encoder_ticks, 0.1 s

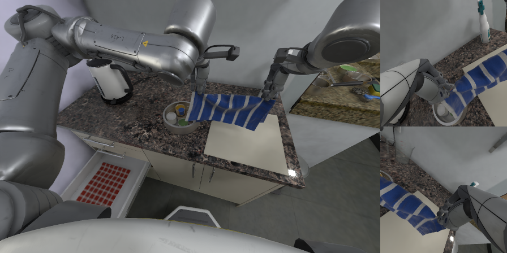R joints 79 73 -46 124 -105 94 -112, 519 -206 1113, 0 0 -100, 100 -3 0, 0, tips 17 40 134, 25 53 135, 6 52 136, -11 52 132. L joints 93 48 -66 136 70 -99 104, 526 21 1112, 0 0 -100, -100 3 0, 0, tips 17 -40 133, 26 -52 135, 7 -51 136, -11 -52 132. Torso joints 686. Base. Camera 138 3 1378, 62 9 -78, 13 -99 -1
2943,2874,1530,3459,859,3118,779,0,17,40,134,25,53,135,6,52,136,-11,52,132,3111,2593,1299,3600,2843,918,3234,0,17,-40,133,26,-52,135,7,-51,136,-11,-52,132,686,0,0,2048

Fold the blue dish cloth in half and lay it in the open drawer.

2945,2873,1530,3461,859,3120,781,0,18,54,129,23,44,131,6,47,133,-11,52,132,3111,2595,1300,3604,2843,918,3236,0,18,-54,129,23,-45,132,6,-47,133,-11,-52,132,686,-36,20,2094
